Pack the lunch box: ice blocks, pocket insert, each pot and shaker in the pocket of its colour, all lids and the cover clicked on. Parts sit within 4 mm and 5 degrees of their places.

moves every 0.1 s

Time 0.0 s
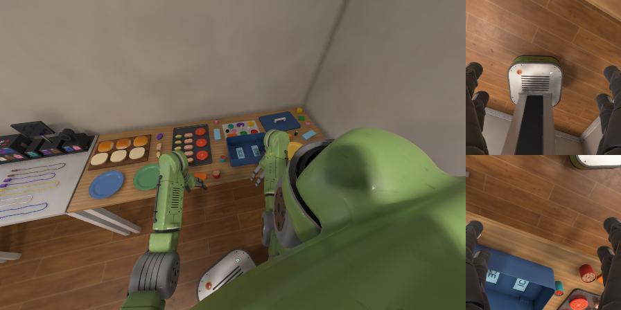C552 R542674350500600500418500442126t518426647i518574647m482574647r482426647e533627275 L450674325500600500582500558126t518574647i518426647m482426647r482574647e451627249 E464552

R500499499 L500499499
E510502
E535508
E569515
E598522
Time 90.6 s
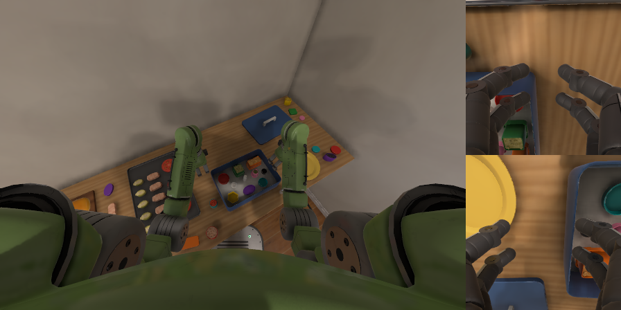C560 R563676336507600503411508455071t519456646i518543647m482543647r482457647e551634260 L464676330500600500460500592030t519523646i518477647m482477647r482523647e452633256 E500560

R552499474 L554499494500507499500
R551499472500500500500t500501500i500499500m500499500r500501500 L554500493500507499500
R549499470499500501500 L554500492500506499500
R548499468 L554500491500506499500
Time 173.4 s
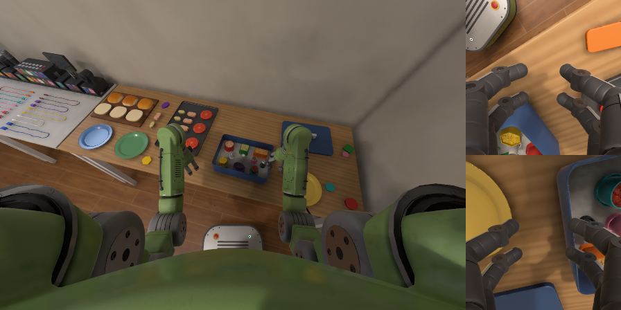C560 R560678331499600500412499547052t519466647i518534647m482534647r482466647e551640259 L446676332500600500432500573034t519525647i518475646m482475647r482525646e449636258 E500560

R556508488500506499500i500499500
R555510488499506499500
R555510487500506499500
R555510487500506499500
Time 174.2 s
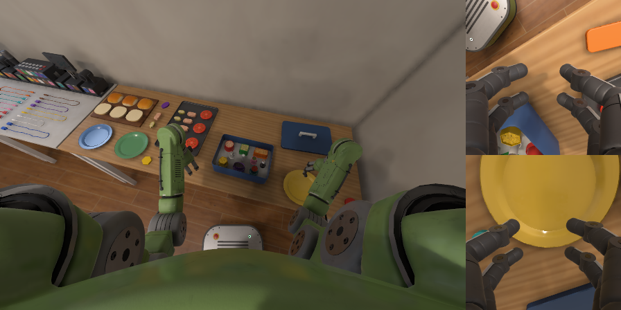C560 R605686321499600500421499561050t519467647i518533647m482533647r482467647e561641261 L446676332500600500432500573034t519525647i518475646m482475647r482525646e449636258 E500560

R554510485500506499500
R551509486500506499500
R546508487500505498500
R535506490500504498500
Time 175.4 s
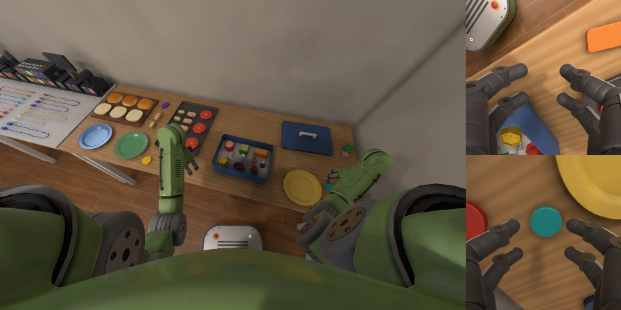C560 R632693314500600499429500571049t519467647i518533647m482533647r482467647e573639264 L446676332500600500432500573034t519525647i518475646m482475647r482525646e449636258 E500560

R495520499501509500500
R495523499501509500500
R496519499
R498512499
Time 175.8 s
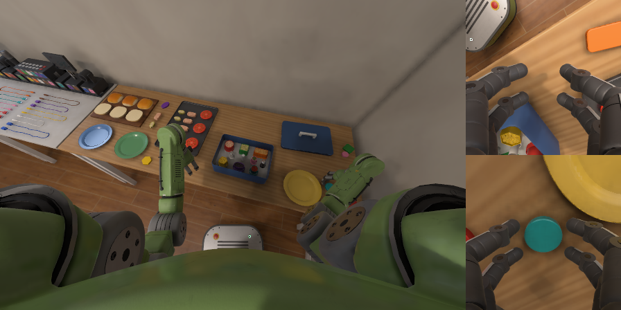C560 R630701313500600500437500578049t519467647i518533647m482533647r482467647e572640263 L446676332500600500432500573034t519525647i518475646m482475647r482525646e449636258 E500560

R499506499
hold
hold
R500499499500501500500t500503500i500497500m500497500r500503500
Rt500509500i500492500m500492500r500509500
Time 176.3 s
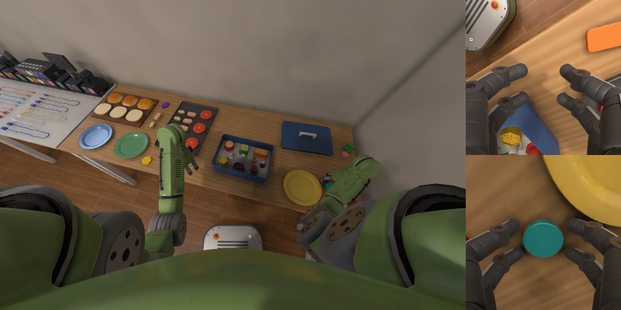C560 R630703313500600500438500578048t519468647i518532647m482533647r482467647e572640263 L446676332500600500432500573034t519525647i518475646m482475647r482525646e449636258 E500560

Rt500512500i500488500m500488500r500513500
Rt500508500i500492500m500491500r500509500
Rt500504499i500494499m500493499r500507498
Rt500506497i500490496m500490496r500511496
Rt500509496i500487495m500487495r500514495
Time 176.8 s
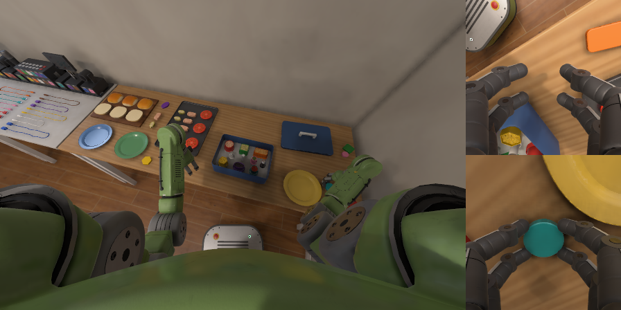C560 R630703313500600500438500578028t519478646i518523646m482523646r482477646e572640263 L446676332500600500432500573034t519525647i518475646m482475647r482525646e449636258 E500560

Ri500488496r500512496
Rt499507498r500512496
Rm500489497
hold
hold
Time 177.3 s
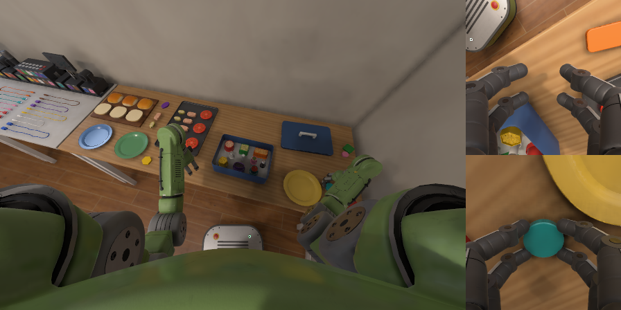C560 R630703313500600500438500578028t519478646i518522646m482523646r482478646e572640263 L446676332500600500432500573034t519525647i518475646m482475647r482525646e449636258 E500560

hold
R499499499
R498499499
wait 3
R499490500
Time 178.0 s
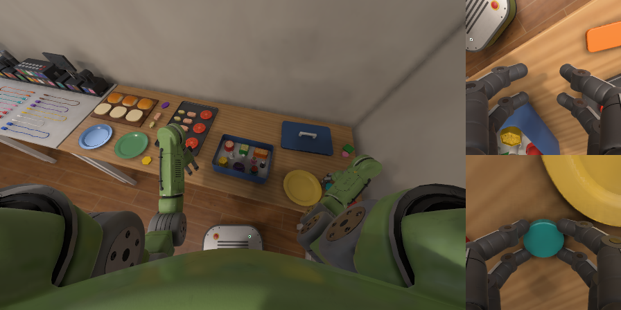C560 R630703313500600500438500578028t519478646i518522646m482523646r482478646e571640263 L446676332500600500432500573034t519525647i518475646m482475647r482525646e449636258 E500560

R496481500500499500500
R487477503500495500500
R476479506500491500500
R463481511500488500500
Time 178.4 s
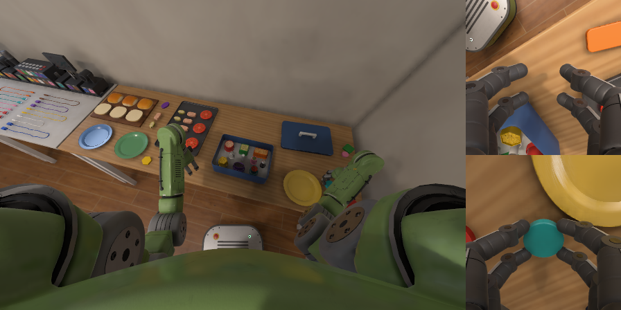C560 R625695315500600500433500574028t519478646i518522646m482523646r482478646e569640263 L446676332500600500432500573034t519525647i518475646m482475647r482525646e449636258 E500560

R453483514500487500500
R448485514500486500500
R447485514500486500500
R447486513500485501500
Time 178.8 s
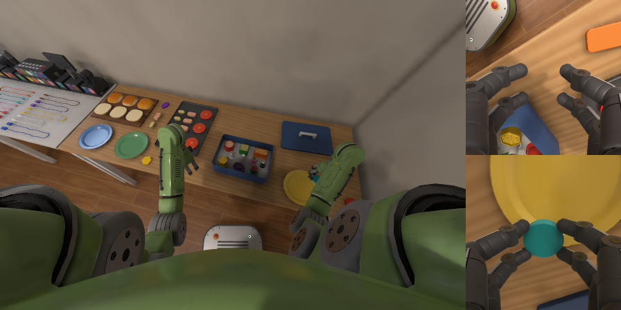C560 R606689321501600500420501560028t519478646i518522646m482523646r482478646e560642260 L446676332500600500432500573034t519525647i518475646m482475647r482525646e449636258 E500560

R446486513500485501500
R446487512500485501500
R446487512500485501500
R446487511500486501500
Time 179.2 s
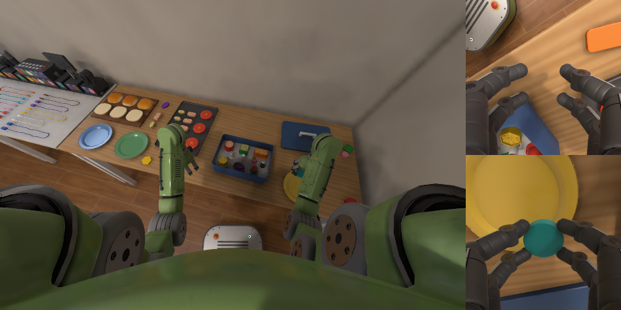C560 R584683327501600500409501542028t519478646i518522646m482523646r482478646e555641258 L446676332500600500432500573034t519525647i518475646m482475647r482525646e449636258 E500560

R447486510500487501500
R451487508500487501500
R456489507500487501500
R459493506500487501500
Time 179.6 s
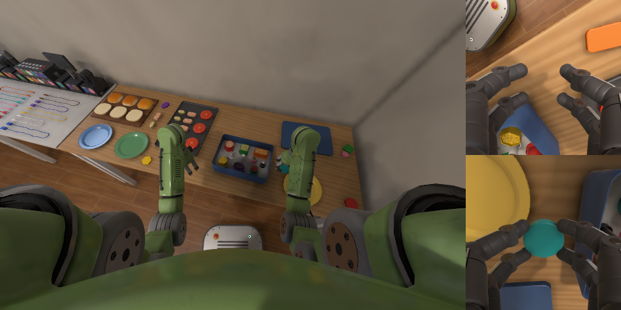C560 R563678331501600500403501524028t519478646i518522646m482523646r482478646e551640258 L446676332500600500432500573034t519525647i518475646m482475647r482525646e449636258 E500560

R460496505500487501500
R454498504500487501500
R448498504500486501500
R447499504500486501500
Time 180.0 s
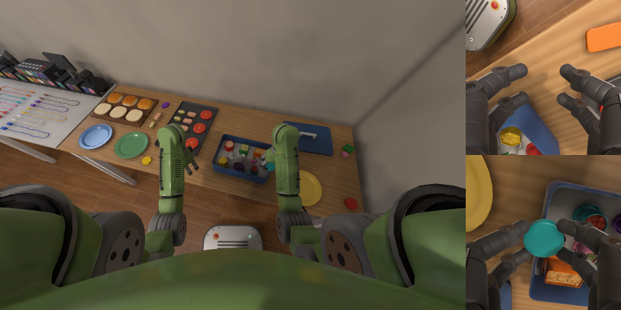C560 R545677333500600500400500505028t519478646i518522646m482523646r482478646e548639260 L446676332500600500432500573034t519525647i518475646m482475647r482525646e449636258 E500560

R452499503500488501500
R465499502500491501500
R478499501500494501500
R490500500
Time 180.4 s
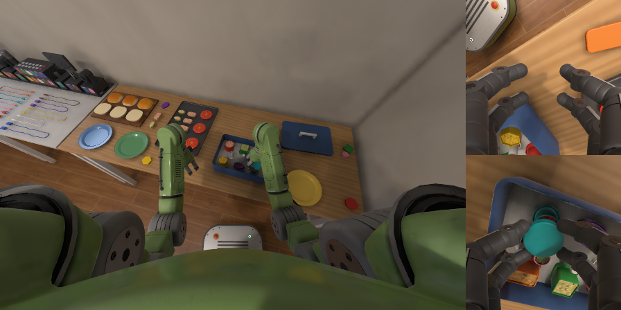C560 R530677334500600499400500491028t519478646i518522646m482523646r482478646e545639263 L446676332500600500432500573034t519525647i518475646m482475647r482525646e450636258 E500560

Re500496498
hold
hold
R502507499501500500500
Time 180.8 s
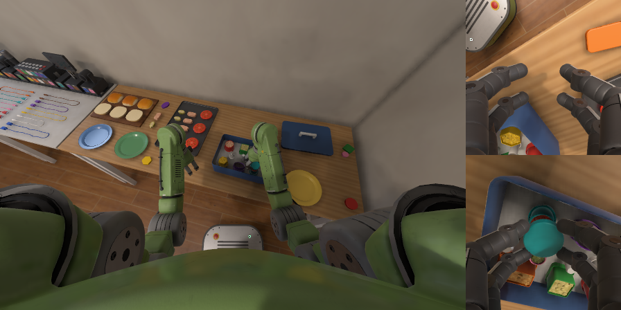C560 R528677334500600500400500491028t519478646i518522646m482523646r482478646e544638263 L446676332500600500432500573034t519525647i518475646m482475647r482525646e449636258 E500560

R503514499
R503518499
R501516499
R500514499
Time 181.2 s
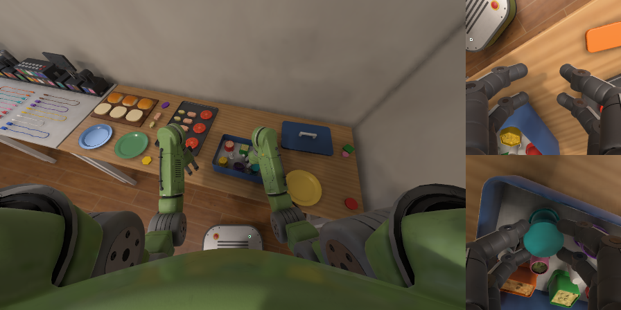C560 R529684334500600500400500491028t519478646i518522646m482523646r482478646e545641261 L446676332500600500432500573034t519525647i518475646m482475647r482525646e449636258 E500560

R500510499t500506498i500492498m500491497r500509497
Rt500502499i500497499m500497499r500503499
Rt500499500i500501500m500501500r500499500
Rt500499500i500501500m500501500r500499500
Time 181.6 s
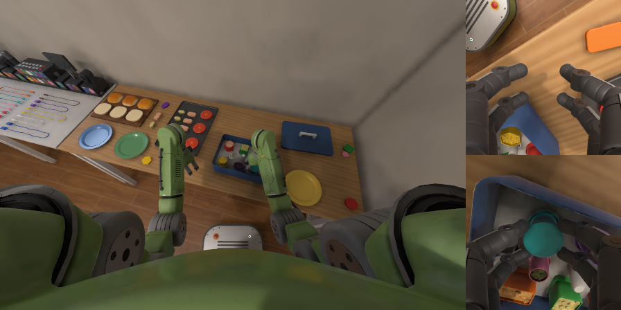C560 R529686334500600500400500491031t519477646i518524646m482524646r482476646e545641261 L446676332500600500432500573034t519525647i518475646m482475647r482525646e449636258 E500560

Rt500498500i500501500m500502500r500499500
R500500499t500498500i500502500m500502500r500498500
Rt500494500i500506500m500506500r500494500
Rt500493500i500508500m500506500r500493500
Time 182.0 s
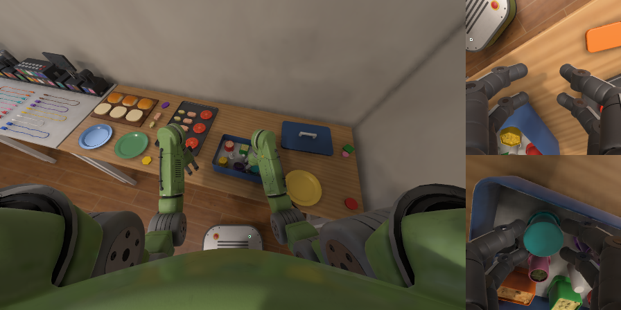C560 R529687334500600500400500491039t519472646i518528646m482528646r482472646e545641261 L446676332500600500432500573034t519525647i518475646m482475647r482525646e449636258 E500560

Ri500505500
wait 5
R501500499
hold
hold
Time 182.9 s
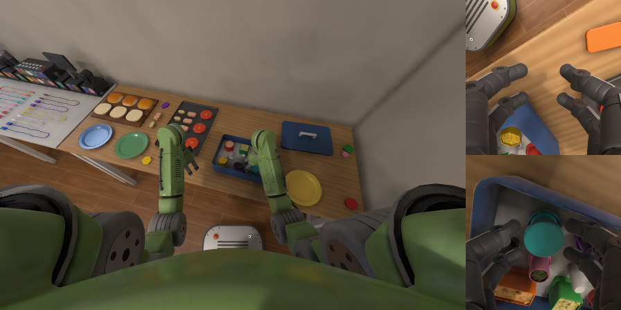C560 R529687334500600500400500491047t519469646i518531646m482532646r482468646e545642261 L446676332500600500432500573034t519525647i518475646m482475647r482525646e449636258 E500560

hold
R501493499
R501488499t500502500i500498500m500498500r500503500
R500489499t500504500i500496500m500496500r500505500
Rm500496500
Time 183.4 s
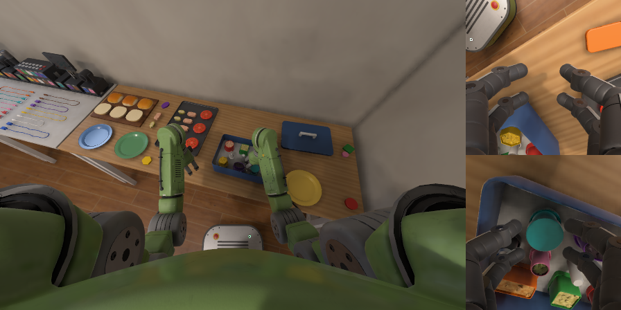C560 R530683334500600501400500491043t519470646i518530646m482530646r482470646e545641261 L446676332500600500432500573034t519525647i518475646m482475647r482525646e449636258 E500560

R500499499t500504500i500496500m500496500r500505500
Rt500504500i500496500m500496500r500505500
Rt500504500i500496500m500496500r500505500
Rt500504500i500496500m500496500r500505500
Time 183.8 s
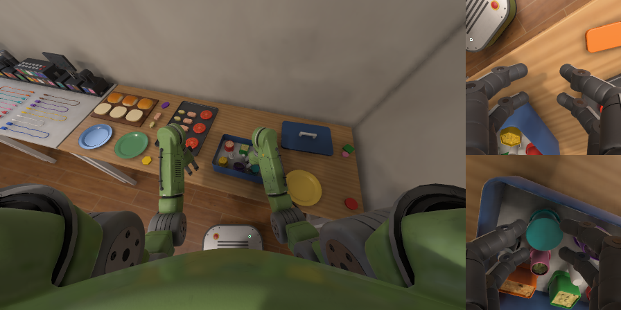C560 R529683334500600500400500491033t519476646i518525646m482525646r482476646e545641261 L446676332500600500432500573034t519525647i518475646m482475647r482525646e449636258 E500560

Rt500504500i500496500m500496500r500505500
Rt500504500i500496500m500496500r500505500
Rt500504500i500496500m500496500r500505500
Rt500504500i500496500m500496500r500505500
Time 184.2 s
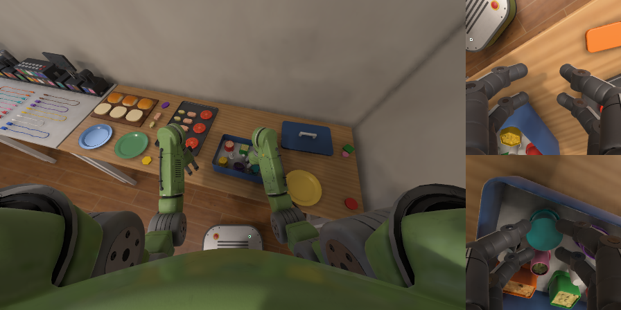C560 R529683334500600500400500491024t519481646i518520646m482520646r482482646e545641261 L446676332500600500432500573034t519525647i518475646m482475647r482525646e449636258 E500560

Rt500504500i500496500m500496500r500505500
Rt500504500i500496500m500496500r500505500
Rt500504500i500496500m500496500r500505500
Rt500504500i500496500m500496500r500504500
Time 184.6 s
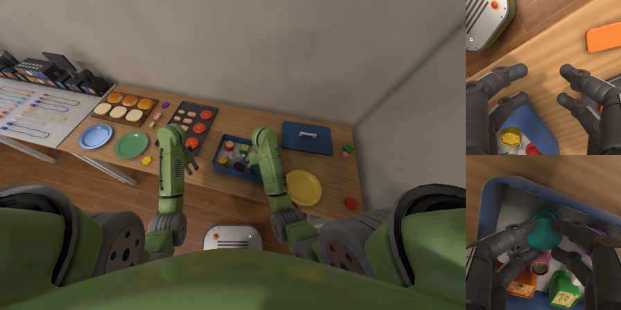C560 R529683334500600500400500491014t519486646i518516646m482516646r482488647e545641261 L446676332500600500432500573034t519525647i518475646m482475647r482525646e449636258 E500560

Rt500504500i500496500m500496500
Ri500496500m500496500
Ri500496500m500496500
Rt500502499i500496498m500496498r500506498
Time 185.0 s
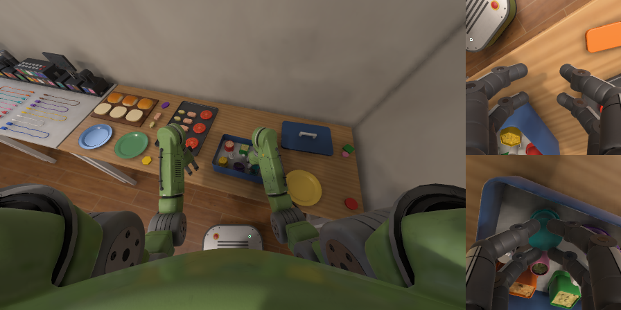C560 R529683334500600500400500491005t519490646i518511646m482511646r482490647e545641261 L446676332500600500432500573034t519525647i518475646m482475647r482525646e449636258 E500560

Rt500501500i500499500m500499500r500501500
R500500499i500498500m500498500r500503499
R500504499t500504499i500494498m500493498r500506497
R500508499t500500501i500500501m500500501r500498501
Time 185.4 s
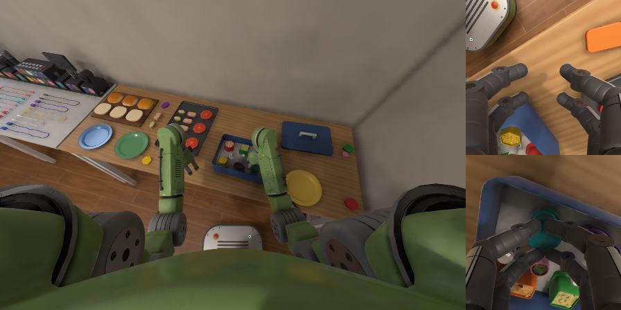C560 R529684334500600500400500491000t519492646i518508645m482508646r482494645e545641261 L446676332500600500432500573034t519525647i518475646m482475647r482525646e449636258 E500560

R500511499
R500513499
R501516499t499497502i500503502
R501519499i500504502m500503502r500496502
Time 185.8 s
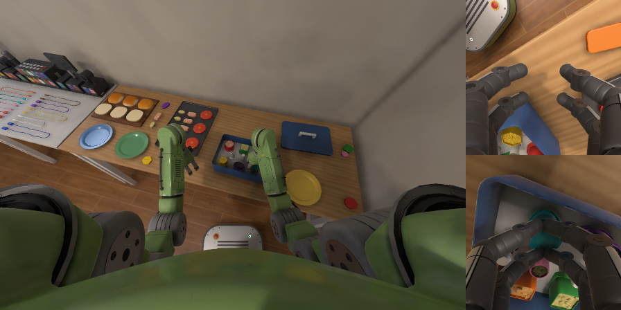C560 R529685336500600502400500491000t519493645i518507645m482507645r482493645e545641263 L446676333500600500432500573034t519525647i518475646m482475647r482525646e450636260 E500560

Rt499496502m500504502
Rt499495503i500505503r500495502
Rt499494503i500506503m500505503
Ri500507504m500506503r500494503
Rt499490504i500510504m500509503r500491503 L499501503t500501500i500499500m500499500r500501500
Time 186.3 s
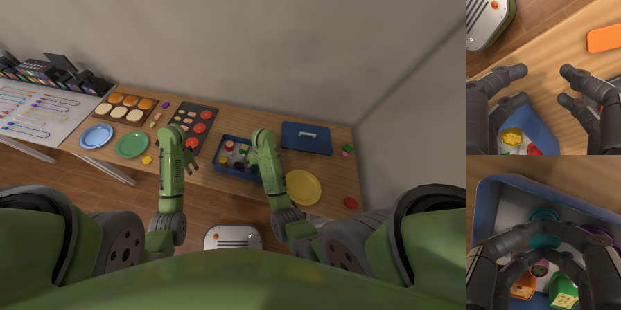C560 R529685337500600502400500491000t519493645i518506645m482507645r482493645e545641263 L446676333500600500432500573034t519525647i518475646m482475647r482525646e450636260 E500560

R501511498i500512504m500511503r500490503 L491502505500497500500
R503503497t499489504i500513504m500512504r500489503 L480505509500493500500t500502500i500498500m500498500r500502500
R509490497t499488504i500513504m500512504r500489503 L466508513499488500500
R518479496t500490504i500511504r500491503 L455509516500484500500t500502500i500498500m500498500r500503500
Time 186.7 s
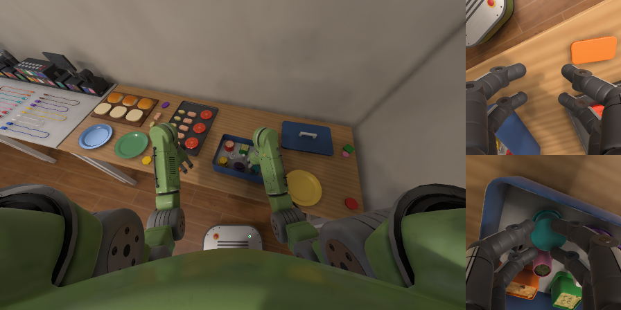C560 R531682334500600500400500491019t518482649i518517648m482517648r482483648e545641261 L436678335501600499423501564038t519527647i518473646m482473647r482527646e448636261 E500560

R530476494t501501500i500502501m500502501r500499501 L449510515500482500500i500498500m500498500
R540483491t501506498i500495498m500495498r500505499 L447510514501481501500t500502500i500498500m500498500r500503500
R542491491i500493497m500494498r500506498 L447510515501481501500t500502500i500498500m500498500
R538495493t500506498i500492498m500493498r500506498 L447511516500481501500t500502500i500498500m500498500r500502500
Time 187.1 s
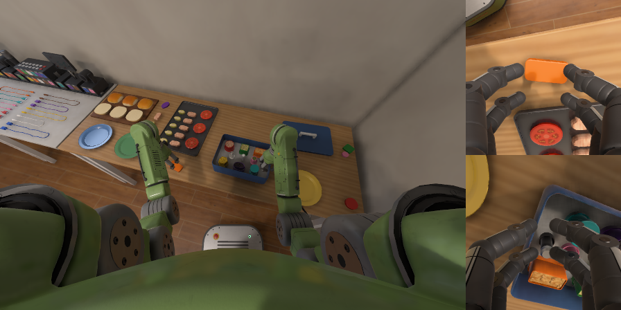C560 R547676332499600501400499491011t518487647i518514647m482514647r482487647e548639259 L414683342501600500409501542043t519529647i518471646m482471647r482530647e441636271 E500560

R528498496t500505498i500494498m500494498r500506498 L446511517500481501500t500502500i500497500m500497500r500502500
R517499498t500507497i500491496m500490496r500510496 L446512517501481501500t500502500r500502500
R508499499t500501500i500499500m500499500r500501500 L446511517501481501500t500503500i500497500m500497500r500502500
Rt500502499i500497499m500497499r500503499 L446511516501481501500r500502500
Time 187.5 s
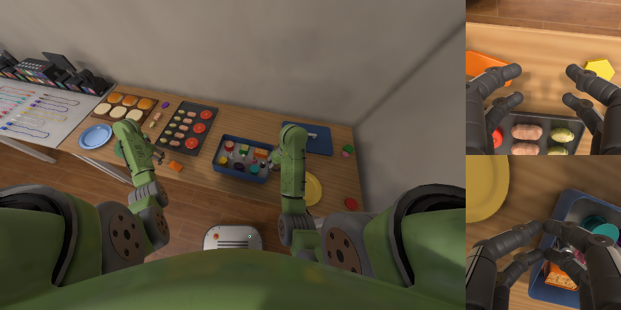C560 R553676330499600500400500491000t518492646i518508645m482508645r482492645e550638257 L392688349501600499401501516048t519532647i518468646m482468647r482532647e430633281 E500560

Rt500498502i500502502m500502502r500498502 L449510516501482501500t500502500i500498500m500498500r500503500
Rt500501500i500499500m500498500r500502500 L454509514501484501500t500502500i500498500m500498500
Rt500499501i500502501m500502501r500498501 L465506511501488501500
R501500499 L478504507501492501500
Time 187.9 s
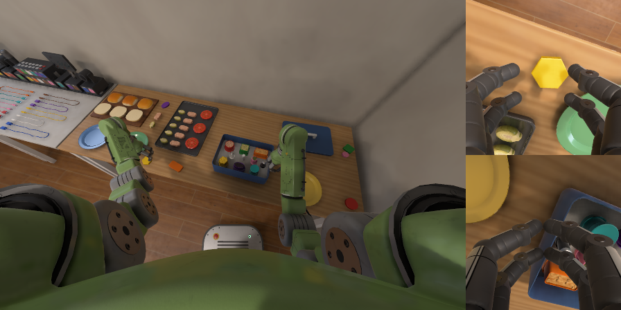C560 R553676330500600500400500491001t518492646i518508646m482508646r482492646e550638257 L375692355501600500400501496052t519534647i518466646m482466647r482534646e419624291 E500560

L491501503500496501500
Rt500499500 L498499500
hold
hold
